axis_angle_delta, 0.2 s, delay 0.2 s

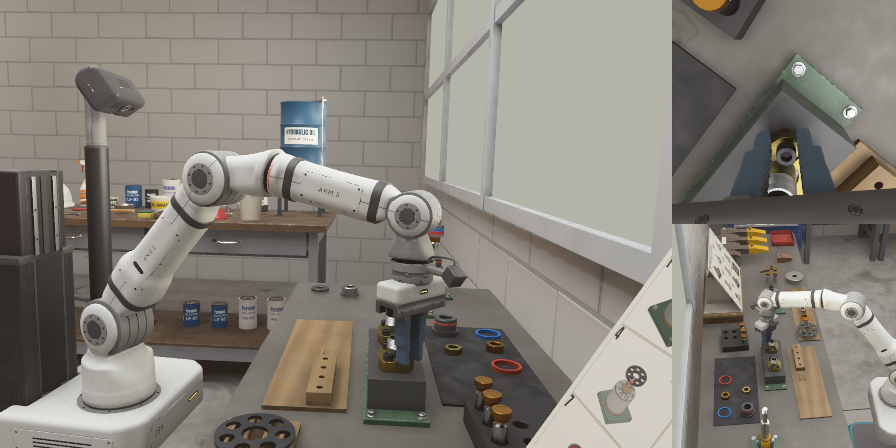R 667 -161 91, 0 0 -100, -65 -76 -1, 20. Base. Camera 679 -957 397, -16 98 -13, 99 17 2

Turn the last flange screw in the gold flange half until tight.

position: 0.2 0.4 0.0; rotation: 0.00 0.00 1.00 29.8; gripper: 1.1
base: 0.0 0.0 0.0
